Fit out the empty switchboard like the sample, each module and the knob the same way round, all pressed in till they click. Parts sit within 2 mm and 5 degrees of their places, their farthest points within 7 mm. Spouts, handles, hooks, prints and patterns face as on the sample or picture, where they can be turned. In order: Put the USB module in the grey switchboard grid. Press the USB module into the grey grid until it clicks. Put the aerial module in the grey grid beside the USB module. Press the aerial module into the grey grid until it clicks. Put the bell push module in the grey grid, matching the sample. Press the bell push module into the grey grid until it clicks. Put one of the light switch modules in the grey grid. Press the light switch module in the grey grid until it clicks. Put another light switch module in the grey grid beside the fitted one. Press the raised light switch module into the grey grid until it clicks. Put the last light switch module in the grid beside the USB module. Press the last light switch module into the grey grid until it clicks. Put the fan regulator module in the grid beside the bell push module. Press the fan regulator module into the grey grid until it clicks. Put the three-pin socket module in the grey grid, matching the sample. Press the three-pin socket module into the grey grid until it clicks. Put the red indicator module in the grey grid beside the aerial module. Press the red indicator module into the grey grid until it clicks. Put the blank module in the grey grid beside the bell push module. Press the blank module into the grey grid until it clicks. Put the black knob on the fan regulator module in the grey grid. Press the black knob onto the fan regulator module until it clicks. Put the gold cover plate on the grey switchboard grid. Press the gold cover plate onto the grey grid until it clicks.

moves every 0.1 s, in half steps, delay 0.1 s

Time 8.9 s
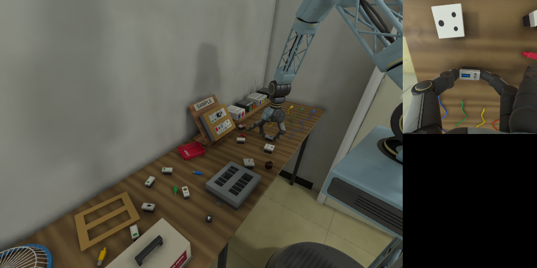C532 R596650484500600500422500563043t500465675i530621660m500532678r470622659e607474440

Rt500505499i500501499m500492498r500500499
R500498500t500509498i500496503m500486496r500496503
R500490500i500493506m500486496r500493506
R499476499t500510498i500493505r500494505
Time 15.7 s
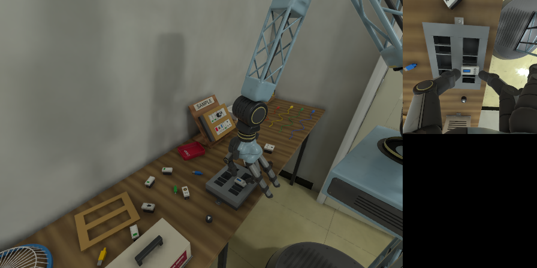C532 R537634388500600500576500435038t500468676i530624657m500529678r470624658e580458401

R503492497t500505500m500495500
R503494497t500505500m500495500
R503498497t500504500m500495500
R504500496t500504500m500495500
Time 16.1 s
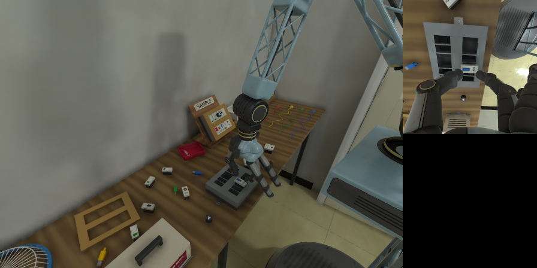C532 R538633387500600500576500435026t500474676i530624657m500523678r470624658e582457401

R504502496t500504500m500495500
R504502496t500504500m500495500
R503504497t500504500m500495500
R503506497t500504500m500495500
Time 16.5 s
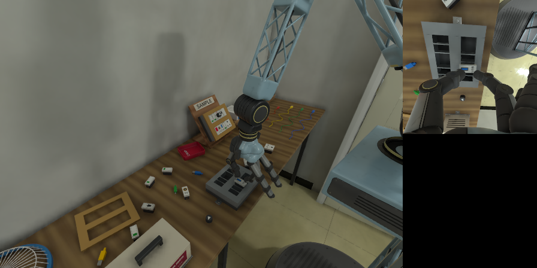C532 R538633386500600500576500435016t500478676i530624657m500517678r470624658e581457400

R503508497t500504500m500495500
R500508497t500504500m500495500
R501510499t500504500m500495500
R500514500t500504500m500495500
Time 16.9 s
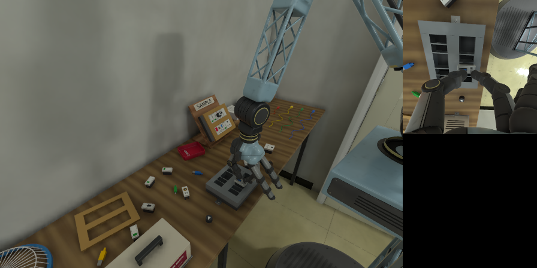C532 R539634386500600500576500435006t500483676i530624657m500511678r470624658e579457399

R500520500t500504500
R500524500t500504500
R501526499t500504500
R501524499t500504500
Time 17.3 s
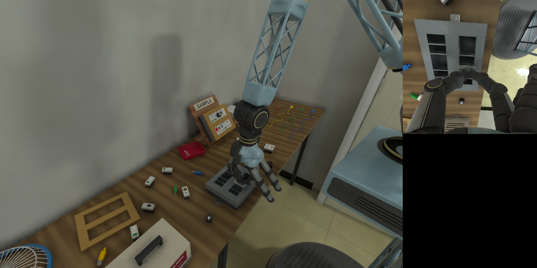C532 R538638386500600500576500435000t500487675i530624657m500507678r470624658e576459398

R503526500t500499500
R503526500t500503499i500498502m500493497r500499500
R503530500t500506498i500493506m500487495r500496503
Rt500509497m500484494r500493506
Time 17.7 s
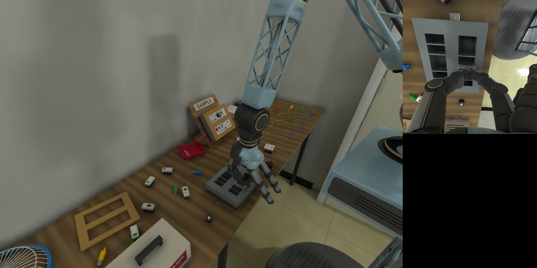C532 R539639386499600501576501435000t500487675i530624657m500507677r470623659e573460397

R503530500i500492506m500485494r500493505
Ri500492506r500495504
Rt500508498i500492506r500495503
Ri500492505r500494504
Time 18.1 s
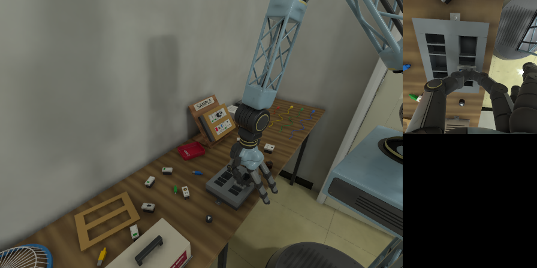C532 R538639386498600501576502435000t500488674i530615665m500506677r470612667e573460396

R503524500t500506498i500496502m500488495r500497502
R504512498t500501500i500505496m500497498r500506496
R496494499498502496500t500493502i500513490m500508501r500512491
R480468498498508496500t500491502i500515489m500512502
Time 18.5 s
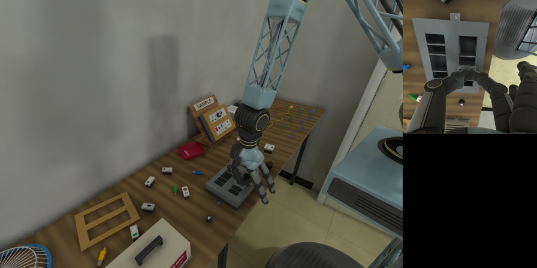C532 R538639386499600501576502435000t500488674i530609668m500506677r470610669e574460396

R450450497499518499500t500496501i500511492m500507501r500508493
R419450499499528499500t500495501m500506501r500507494
R392470498499534499500t500494500m500507500
R377488497500538500500t500490500m500509500
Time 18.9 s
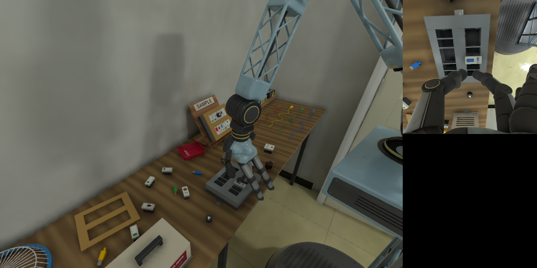C532 R529631386500600500567500426011t500482676i530625657m500516678r470622659e579458400

R375498496500540500500t500489500m500511500
R377500494500540503500t500488500m500511500
R385502497500538503500t500488500m500512500
R402506499501536501500t500488500m500511500
